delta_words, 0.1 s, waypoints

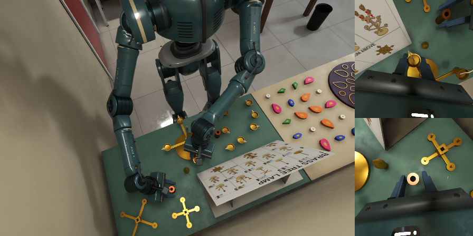R -105 880 92, 55 84 -3, -5 0 -100, 41. L 9 805 203, -9 96 -26, -94 0 34, 32. Base. Camera 913, -8 89 45, 100 9 0

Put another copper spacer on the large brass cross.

R down 1 tipaway 0 L right 1 down 1 tipaway 0 close 32 B500500500
